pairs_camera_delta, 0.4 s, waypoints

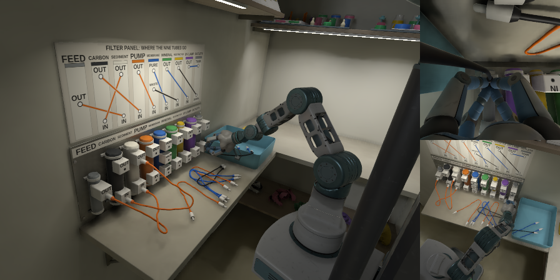R -7 33 1260, -78 25 57, -62 -42 -66, 8, tips 0 -17 155, 14 0 155, 0 10 153, -7 0 152. Base. Camera 1472, 8 -91 -40

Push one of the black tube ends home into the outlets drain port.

position x=+18 y=-7 z=-18 rotation rx=-3.0 ry=+1.5 rz=+1.1 grip=+16 thumb thumb_x=+0 thumb_y=-4 thumb_z=+3 index index_x=+7 index_y=+0 index_z=+3 middle middle_x=+0 middle_y=+10 middle_z=+5 ring ring_x=-13 ring_y=+0 ring_z=+5 | base forward=+0 left=+0 turn_left=-0.1
